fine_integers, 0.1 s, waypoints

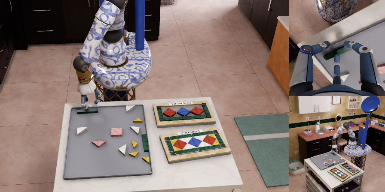R 332 -121 867, -14 6 -99, 81 58 -8, 42, tips 0 -29 147, 25 14 147, -25 15 147. Base. Camera 1767 33 2001, -79 6 -61, 7 100 1
33196,-12124,86674,-13743,-26578,118,4180,0,-2893,14688,2511,1437,14698,-2482,1469,14688,0,0,0

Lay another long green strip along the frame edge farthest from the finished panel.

33174,-12245,85554,-13684,-26612,124,4172,0,-2859,14682,2516,1450,14693,-2470,1473,14681,-24,8,-2
